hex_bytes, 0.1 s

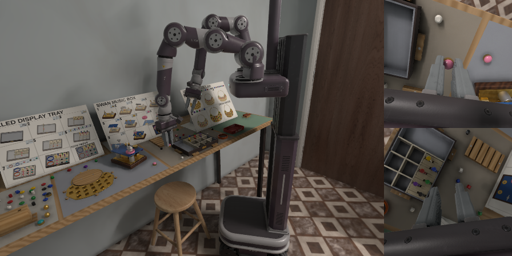R -40 316 1123, -32 88 -36, -94 -24 25, 26. L -149 413 883, 1 100 0, -71 0 -71, 17. Base. Camera 497, -3 36 93, 100 7 0

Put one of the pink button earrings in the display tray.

76C7F26EA82C7DA6EAB8E8106E68107F57FE831FFA800800800
